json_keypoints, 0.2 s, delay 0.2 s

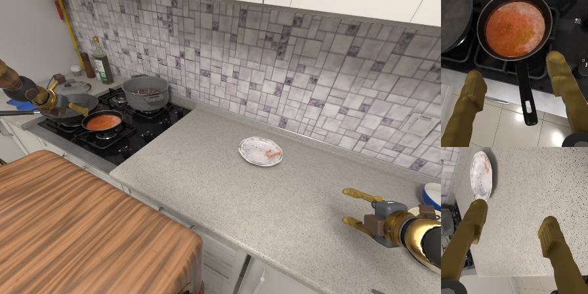R 472 -398 197, 65 45 -61, -50 -35 -79, 60. L 393 580 195, 62 29 -73, 42 -91 0, 70. Camera 36 -207 624, 70 31 -64, 46 -89 7
{"right": {"points": [394.1, -451.6, 270.0, 492.2, -383.7, 228.1, 452.1, -411.9, 164.9]}, "left": {"points": [318.6, 544.5, 282.5, 412.3, 538.8, 195.3, 374.2, 620.3, 195.5]}}

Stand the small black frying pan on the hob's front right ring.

{"done": true}
